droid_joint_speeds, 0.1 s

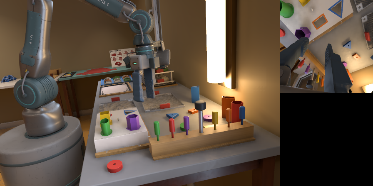R joints 31 14 110 0 56 27, 431 -243 139, 0 0 -100, 85 52 0, 51. Torso joints 105. Base. Camera 197 -886 336, 28 92 -26, 94 -32 -11

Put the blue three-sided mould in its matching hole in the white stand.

[-0.40, 0.28, -0.41, -0.03, 0.15, -0.14, 0.43, 0.000, 0.000, 0.000, 0.00]
